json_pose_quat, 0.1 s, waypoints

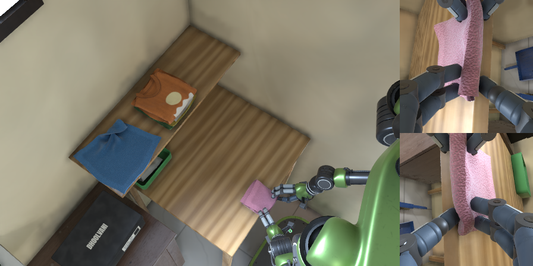R 283 -69 822, 73 54 -42, 50 0 87, 11, tips 0 -15 147, 12 13 147, -12 14 148. L 283 25 822, 73 -53 -43, -50 0 -87, 13, tips 0 18 146, 12 -12 147, -12 -11 147. Base. Camera 188 499 2493, 29 -34 -90, -81 -58 -4
{"right": {"position": [0.283, -0.069, 0.822], "rotation": [0.169, 0.488, 0.688, 0.510], "gripper": 0.011, "thumb": [0.000, -0.015, 0.147], "index": [0.012, 0.013, 0.147], "middle": [-0.012, 0.014, 0.148]}, "left": {"position": [0.283, 0.025, 0.822], "rotation": [0.171, -0.492, 0.686, -0.508], "gripper": 0.013, "thumb": [0.000, 0.018, 0.146], "index": [0.012, -0.012, 0.147], "middle": [-0.012, -0.011, 0.147]}, "base": [0.000, 0.000, 0.000]}

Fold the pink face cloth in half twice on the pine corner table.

{"right": {"position": [0.282, -0.069, 0.821], "rotation": [0.169, 0.489, 0.688, 0.510], "gripper": 0.000, "thumb": [0.000, -0.012, 0.146], "index": [0.012, 0.007, 0.147], "middle": [-0.012, 0.008, 0.146]}, "left": {"position": [0.282, 0.025, 0.821], "gripper": 0.000, "thumb": [0.000, 0.013, 0.146], "index": [0.012, -0.006, 0.147], "middle": [-0.012, -0.004, 0.146]}}
